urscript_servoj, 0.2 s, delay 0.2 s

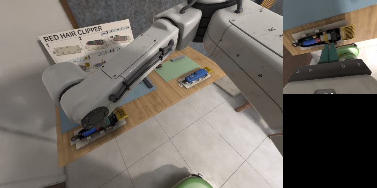R joints 23 97 -101 130 88 -77 -71, 688 227 927, 0 0 -100, -3 -100 0, 6. Torso joints 389. Base. Head -28 54. Camera 506 161 1300, 51 -27 -81, -47 -88 0
servoj([0.3966, 1.6896, -1.7688, 2.2756, 1.5335, -1.3450, -1.2450])
rq_move(239)
set_torso([0.389])
set_base([0.000, 0.000, 0.0000])
set_head([-0.4882, 0.9501])

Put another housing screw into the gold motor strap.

servoj([0.3607, 1.6592, -1.8096, 2.2668, 1.4849, -1.3328, -1.2630])
rq_move(255)
set_torso([0.387])
set_base([0.000, 0.000, -0.0002])
